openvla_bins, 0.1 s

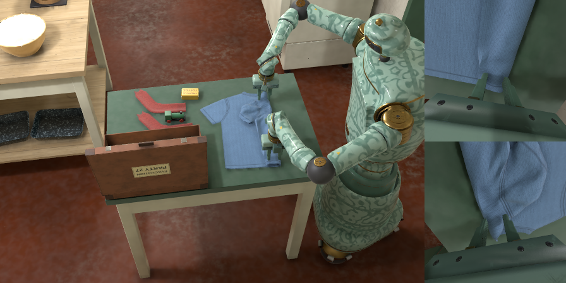R 234 -202 2114, 1 64 77, -100 5 -3, 33. L 253 62 1913, 3 64 77, 100 -7 2, 33. Base. Camera 1542, -2 -64 -77

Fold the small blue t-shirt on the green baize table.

130 131 133 128 128 128 76 128 129 130 128 128 128 70 128 128 128
